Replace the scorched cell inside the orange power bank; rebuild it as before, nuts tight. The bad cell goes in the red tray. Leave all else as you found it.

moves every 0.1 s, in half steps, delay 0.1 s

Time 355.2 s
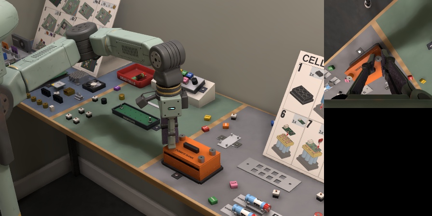C529 R496697554500600500510500600016e437651621

R500500500500568500508
R500500500500514500500
R500500500500452500500
R500500500500404500500
R500500500500384500500
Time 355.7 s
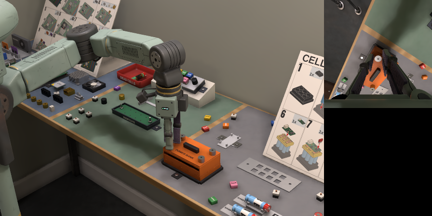C529 R497697555500600500504500600024e437650621

R500500500500380500500
R502500501500380500500
R502498501500380500500
R500500500500382500500e495486502
R500500500500382500500
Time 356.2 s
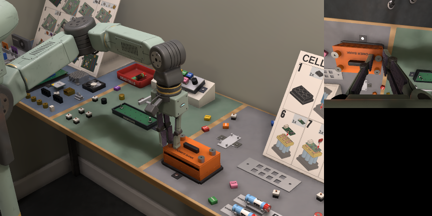C529 R497696554500600500412500547024e436645620

R499500502500382500500
R499500502500382500500
R500500500500382500500
R500500500500380500500
R500498500500384500500
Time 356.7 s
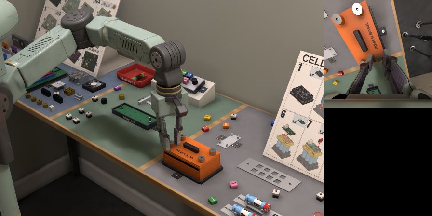C529 R497697555500600500419500442024e434638620

R500500500500380500500
R500500500500382500500e492478499
R500500500500382500500
R497500501500384500500
R498498499500380500500e493478497
